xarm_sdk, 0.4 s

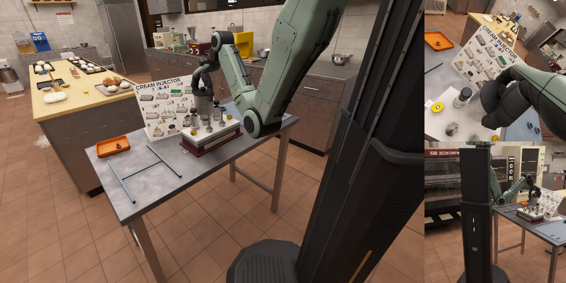R 409 -415 226, 0 0 -100, 75 -66 0, 85, tips 20 5 149, 30 109 150, 8 109 150, -13 51 67. Base. Camera 211 472 535, 16 -83 -53, -99 -15 -6
arm.set_servo_cartesian([408.5, -415.0, 226.3, 179.8, -0.1, 48.4])
arm.set_gripper_position(624)
arm.move_thumb(19.8, 5.1, 148.7)
arm.move_index(30.5, 108.8, 149.9)
arm.move_middle(7.9, 108.6, 149.7)
arm.move_ring(-13.5, 51.3, 67.4)
base.move(0.0, 0.0, 0.0)

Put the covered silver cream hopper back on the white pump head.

arm.set_servo_cartesian([404.5, -412.6, 227.3, 180.0, -0.1, 48.4])
arm.set_gripper_position(516)
arm.move_thumb(19.7, 25.9, 148.3)
arm.move_index(29.6, 98.2, 150.3)
arm.move_middle(7.9, 98.3, 148.9)
arm.move_ring(-13.5, 51.4, 67.3)
base.move(0.2, 0.0, 0.0)
